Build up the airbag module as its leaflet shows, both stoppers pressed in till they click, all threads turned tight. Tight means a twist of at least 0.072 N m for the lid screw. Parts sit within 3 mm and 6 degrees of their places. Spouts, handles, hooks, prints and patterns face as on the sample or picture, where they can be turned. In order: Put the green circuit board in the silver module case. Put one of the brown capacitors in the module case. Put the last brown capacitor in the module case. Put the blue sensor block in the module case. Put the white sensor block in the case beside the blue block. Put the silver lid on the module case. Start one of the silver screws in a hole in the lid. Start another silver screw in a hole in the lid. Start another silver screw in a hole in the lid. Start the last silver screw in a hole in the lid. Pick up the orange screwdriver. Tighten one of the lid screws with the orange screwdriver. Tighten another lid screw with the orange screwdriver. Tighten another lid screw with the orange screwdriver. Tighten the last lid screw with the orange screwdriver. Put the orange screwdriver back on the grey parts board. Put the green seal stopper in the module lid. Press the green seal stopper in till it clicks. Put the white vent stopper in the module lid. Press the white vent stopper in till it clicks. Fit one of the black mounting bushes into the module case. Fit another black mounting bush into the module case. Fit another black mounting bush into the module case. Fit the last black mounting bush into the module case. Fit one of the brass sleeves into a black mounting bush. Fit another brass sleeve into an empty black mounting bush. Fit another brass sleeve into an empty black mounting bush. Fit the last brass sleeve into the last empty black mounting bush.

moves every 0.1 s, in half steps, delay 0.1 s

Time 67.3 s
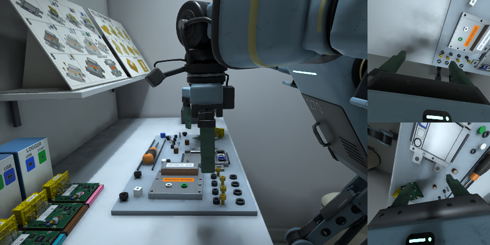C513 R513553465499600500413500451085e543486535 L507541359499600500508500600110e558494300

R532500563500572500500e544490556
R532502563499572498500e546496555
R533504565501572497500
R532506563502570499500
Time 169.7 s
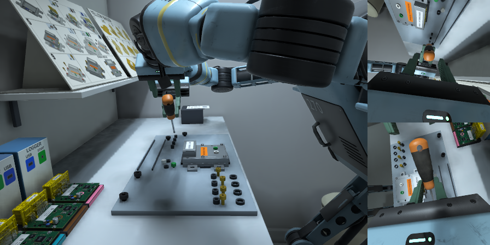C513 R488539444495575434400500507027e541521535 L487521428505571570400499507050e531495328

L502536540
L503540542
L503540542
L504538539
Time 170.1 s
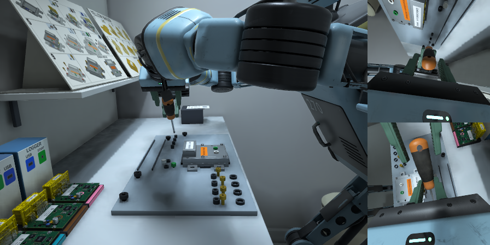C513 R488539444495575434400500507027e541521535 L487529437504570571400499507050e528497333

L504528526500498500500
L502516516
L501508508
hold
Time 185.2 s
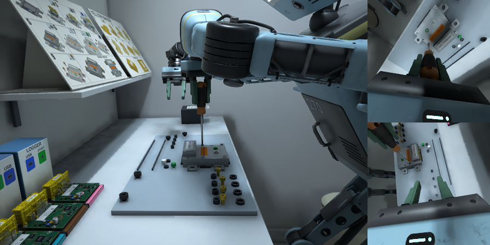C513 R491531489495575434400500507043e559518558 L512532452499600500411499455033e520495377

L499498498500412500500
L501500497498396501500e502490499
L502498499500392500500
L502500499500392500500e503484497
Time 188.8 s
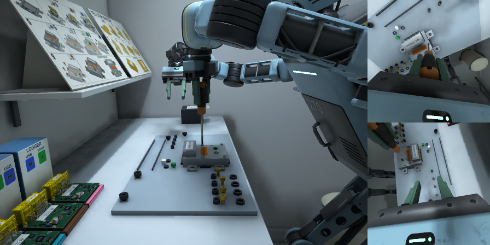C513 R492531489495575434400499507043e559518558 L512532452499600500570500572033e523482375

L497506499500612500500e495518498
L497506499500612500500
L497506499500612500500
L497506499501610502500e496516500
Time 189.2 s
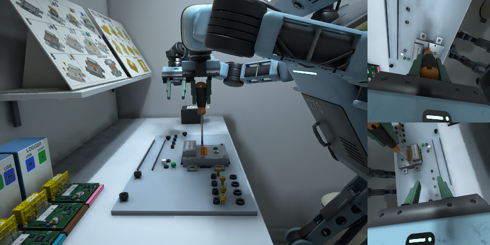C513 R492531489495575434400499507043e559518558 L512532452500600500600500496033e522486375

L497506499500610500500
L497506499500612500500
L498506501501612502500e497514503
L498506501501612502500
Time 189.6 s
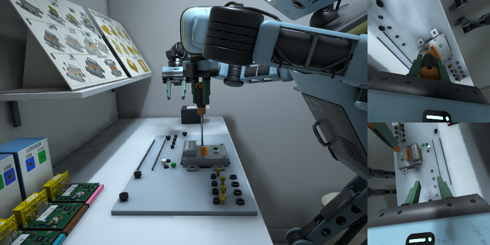C513 R491531489495575434400499507043e559518558 L512532451500600501557501418033e521490375

L498506501498612501500
L498506501498612501500e498512505
L498506501500608500500
L500500500500490500500
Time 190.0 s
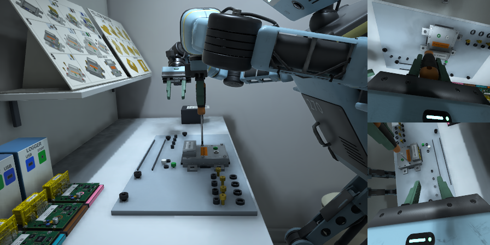C513 R492531489495575434400499507043e559518558 L512532452499600500487500401033e521492376

hold
hold
L500500500500498500500
hold
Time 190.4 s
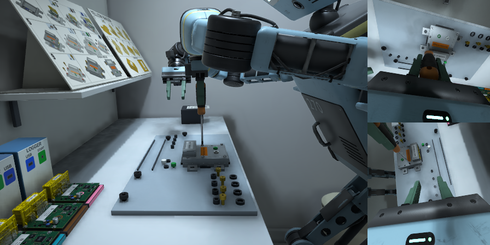C513 R491531489495575434400500507043e559518558 L512532452499600500491500400033e521492376

hold
L500500500500516500500
L500500500500536500500
L500500500500532500500
hold
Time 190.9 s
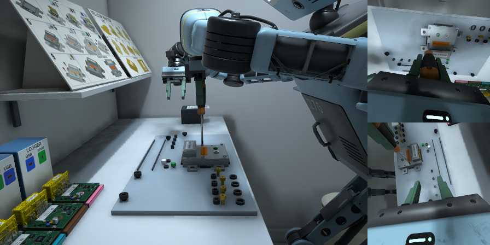C513 R491531489495575434400499507043e559518558 L512532452499600500479500402033e521493376

L500500500500504500500
hold
hold
L500500500500494500500e502492499
L500498500500486500500
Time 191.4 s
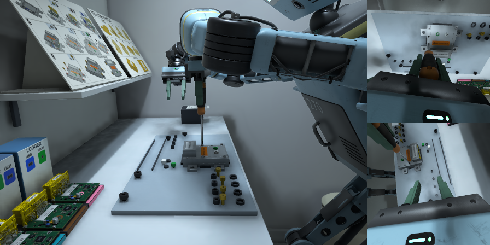C513 R491531489495575434400499507043e559518558 L512532452499600500473500404033e521493376

L500486500500486500500
L499470498500490500500
L504472492500464500500
L509486484500424500500e502484482
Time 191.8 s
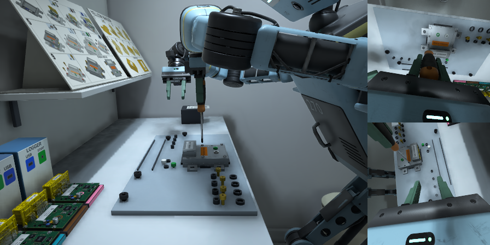C513 R491531489495575434400499507043e559518558 L512529452499600500482500402033e521491376

R500500500 L511496477500400500500e502482471
L511496477500396500500e503482473
L511498477500394500500e503486473
L511498479500394500500e504486475
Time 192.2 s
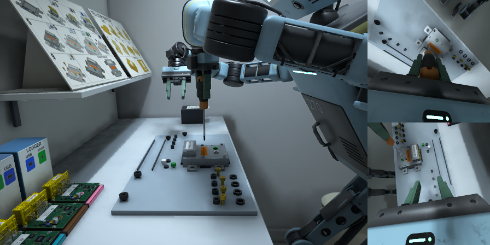C513 R491531489495575434400499507043e559518558 L514527447499600501547501412033e522487371

L511498479500394500500e506478476
L511498477500392500500
L512498476500392500500
L512500476500392500500e508480476
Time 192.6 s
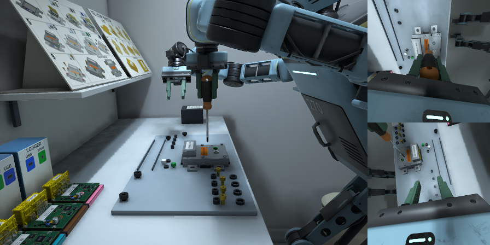C513 R491531489495575434400499507043e559518558 L516527443498600501597502474033e523483366

L511500477500394500500e511474477
L509498478500394500500e511474479
L511500479500394500500e511476479
L511502479500394500500e513474478
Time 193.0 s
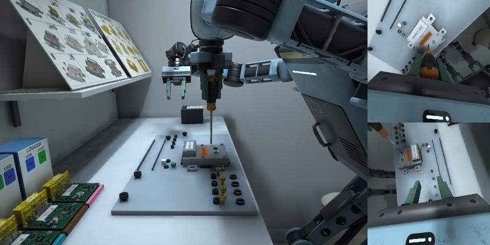C513 R491531489495575434400499507043e559518558 L519527438498600500585502552033e525478360

L509502479503392501500
L509502479503392501500
L511502479500394500500e516474479
L509502479500394500500e519470482
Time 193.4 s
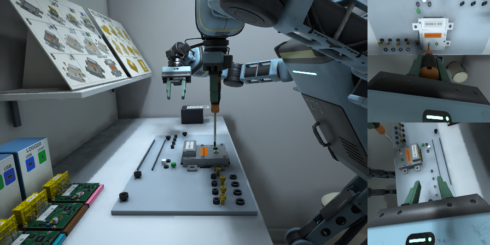C513 R491531489495575434400500507043e559518558 L521527433498600500520500598033e528473355

L509502479502394499500e519472478
L511504477502392499500e520472480
L511504477500392500500e522470483
L509504479501396502500e522470485
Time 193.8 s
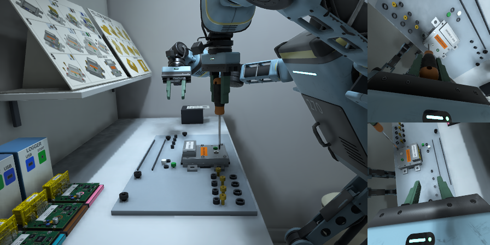C513 R491531489495575434400500507043e559518558 L523528429498600500452499588033e532467351

L509502484501410502500e521474488
L506502487502430499500e515482490
L504502492500458500500
hold
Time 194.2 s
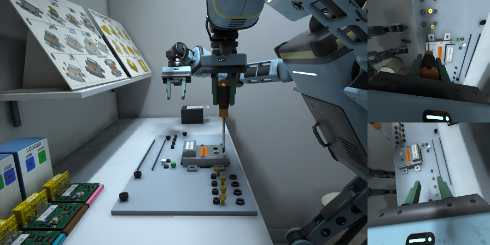C513 R491531489495575434400500507043e559518558 L525529424498600500404498528033e537461348

L500500500500498500500
hold
hold
L503504503
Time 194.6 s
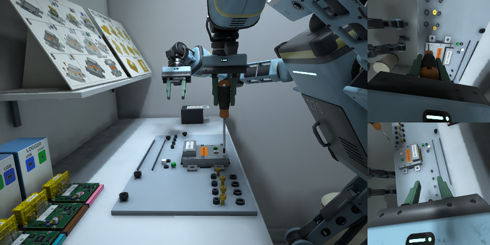C513 R491531489495575434400500507043e559518558 L525529424498600500402498521033e537461348

L504508505
L504510505
L501510502
L500508500
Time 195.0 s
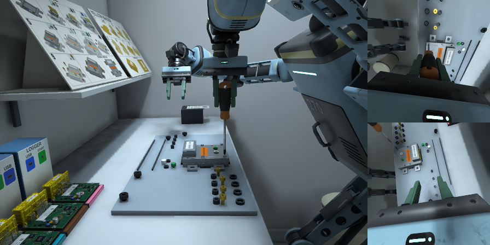C513 R491531489495575434400500507043e559518558 L526530424498600500402498522033e537461349

L500506500
L500506500
hold
hold
L500506500500546500500
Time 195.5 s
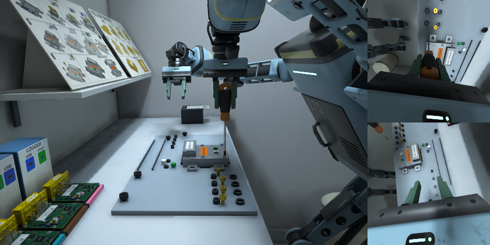C513 R492531489495575434400499507043e559518558 L526531425498600500402498522033e536461349

L500506500500592500500e483528496
L500506500499610498500
L500504500499610498500
L502504499500606500500e485530493
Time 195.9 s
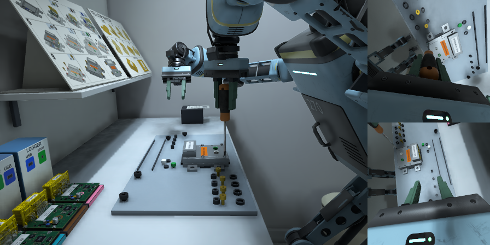C513 R491531489495575434400499507043e559518558 L526532425498600500435499576033e534466348

L501504497500604500500
L499504498498606501500
L499504498497608499500e487528500
L499504498497610499500
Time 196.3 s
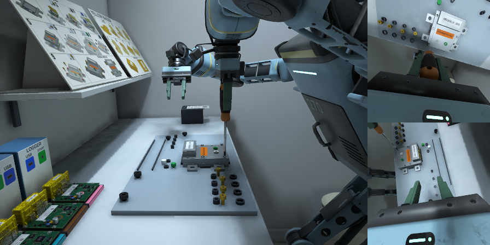C513 R492531489495575434400499507043e559518558 L526532424498600500510500600033e530473347

L499504498498612501500e489528498
L499504498500610500500
L499504498500610500500e490528497
L497504499498610501500
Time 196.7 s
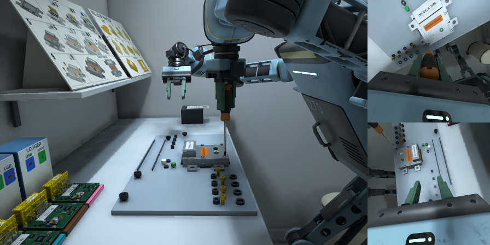C513 R492531489495575434400499507043e559518558 L526532424498600500580502560033e528479347

L497504499498610501500e492522501
L497504499498610501500
L497504499498610501500
L497504499498610501500e493524503
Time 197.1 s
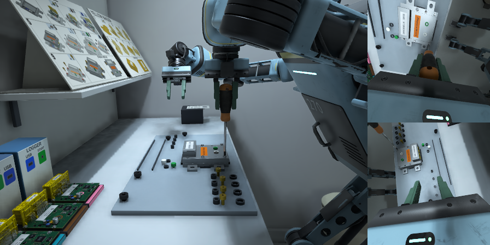C513 R492531489495575434400499507043e559518558 L526532424498600500598502481033e526484347

L497506499498610501500
L497506499498610501500e494520502
L498506501498612501500
L498506501498612501500
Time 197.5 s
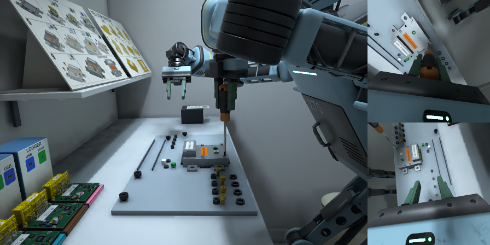C513 R492531489495575434400499507043e559518558 L526532424498600500561501421033e525488347

L498506501498612501500e495518504
L497506499498610501500
L498506501498610501500
L498506501498610501500
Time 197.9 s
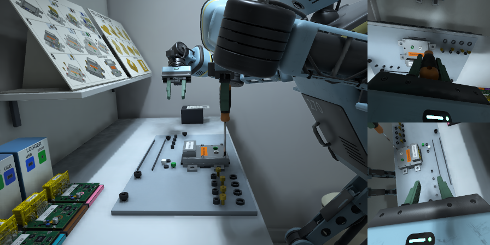C513 R492531489495575434400499507043e559518558 L526532424498600500481500402033e523493348

L498506501497608499500e497510503
L498506501498608501500e503490497
L500506500498596501500
L499506498498560501500e498504501
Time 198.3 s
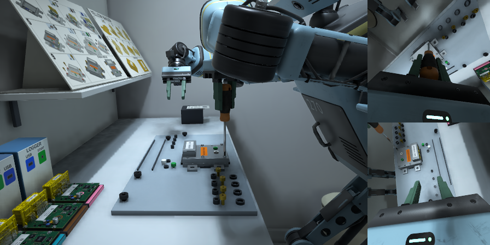C513 R492531489495575434400499507043e559518558 L526532425498600500411498455033e523494349

hold
hold
hold
L497498499498490501500
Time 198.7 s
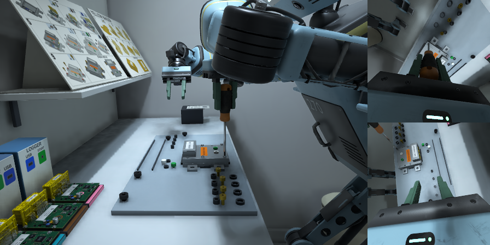C513 R492531489495575434400499507043e559518558 L526532425498600500405498470033e523495349

L497492499498478501500
L499492498500454500500
L502496499501432502500e505480496
L500498500501410502500
